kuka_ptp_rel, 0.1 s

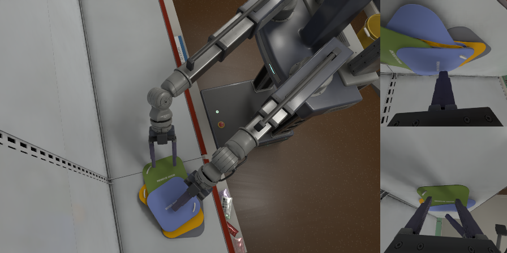R joints -31 132 132 38 -62 -59, 648 343 1015, 12 71 -70, -98 18 0, 60. L joints 29 42 47 0 -38 0, 643 494 1033, 69 38 -62, -48 88 0, 0. Torso joints 692. Camera 654 495 1897, -14 -28 -95, -97 25 6

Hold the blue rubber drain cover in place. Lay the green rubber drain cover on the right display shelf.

R: PTP_REL {A1 -0.17, A2 1.1, A3 1.1, A4 -0.91, A5 -0.47, A6 0.64}
L: PTP_REL {A1 0.08, A2 1.4, A3 1.4, A4 0.07, A5 -0.84, A6 -0.12}
SET_torso({t1 1.2})
